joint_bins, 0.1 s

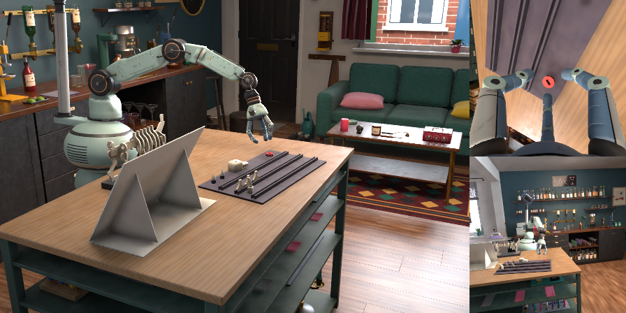R joints 76 59 56 -12 45 -141, 113 -741 92, -15 -36 -92, 26 88 -39, 51, tips 0 -34 146, 29 17 146, -29 16 147. Torso joints 307. Base. Camera -1714 -1543 683, 84 43 -32, 46 -89 0

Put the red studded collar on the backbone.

127 137 116 133 130 120 92 128 128 128 128 128 128 128 128 128 128 128 128 128
